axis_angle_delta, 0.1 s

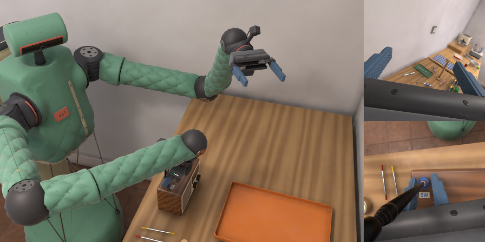R 696 -130 141, -42 -14 -90, -31 95 0, 25. L 937 32 536, 72 -69 -7, -68 -73 7, 110. Base. Camera 1190 -929 1171, -37 68 -63, 88 47 0

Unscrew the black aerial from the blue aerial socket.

right position: 0.0 -0.1 -0.1; rotation: 0.01 -0.02 -1.00 21.5
left position: 0.0 0.0 0.0; rotation: 0.15 0.99 -0.06 0.1
base: 0.0 0.0 0.0
